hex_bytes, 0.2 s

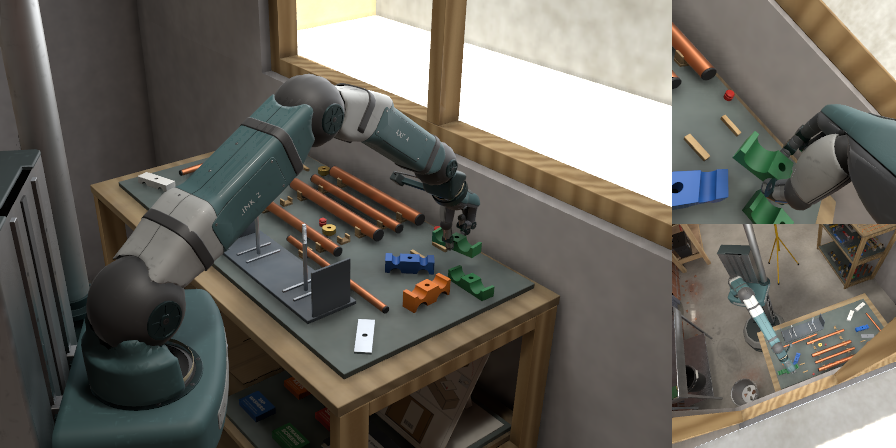R 228 768 1362, -2 100 3, 70 -1 72, 14, tips 15 27 124, 16 67 125, 6 44 66. Base. Camera 853, 0 47 88, 100 1 0

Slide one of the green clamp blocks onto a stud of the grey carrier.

9CA6C26F68147FB758FFF8008008008008008008008007EF800800800
